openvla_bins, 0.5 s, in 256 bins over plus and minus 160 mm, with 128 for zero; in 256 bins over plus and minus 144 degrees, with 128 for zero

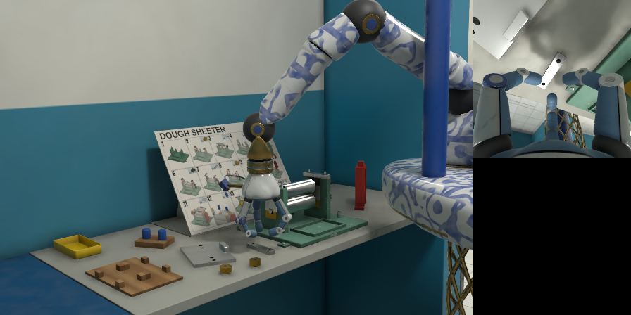R 59 181 1256, 3 99 15, 78 -11 61, 36, tips 0 -26 133, 23 13 133, -22 13 133. Base. Camera 407, -3 -99 -15

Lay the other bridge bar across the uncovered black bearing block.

128 131 129 128 128 128 63 128 128 128 128 128 128 128 128 128 128 128 128
